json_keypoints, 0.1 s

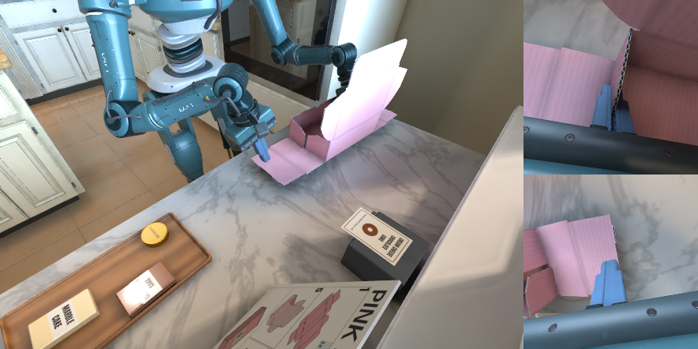R 444 -133 90, 22 26 -94, -10 -95 -29, 0. L 524 255 57, 56 -7 -83, -14 -99 -1, 2. Base. Camera 777 -515 511, -48 54 -69, 74 67 1
{"right": {"points": [418.1, -164.3, 202.7, 445.1, -123.4, 92.7, 443.1, -142.5, 87.0]}, "left": {"points": [456.9, 263.8, 156.0, 522.5, 244.0, 56.9, 525.6, 266.2, 57.1]}, "base": [0.0, 0.0, 0.000]}

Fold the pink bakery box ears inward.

{"right": {"points": [413.3, -188.6, 160.7, 441.4, -144.6, 52.1, 439.3, -163.8, 45.7]}, "left": {"points": [457.0, 264.1, 171.1, 522.6, 245.0, 72.0, 525.5, 265.2, 72.1]}, "base": [0.1, 0.1, 0.000]}
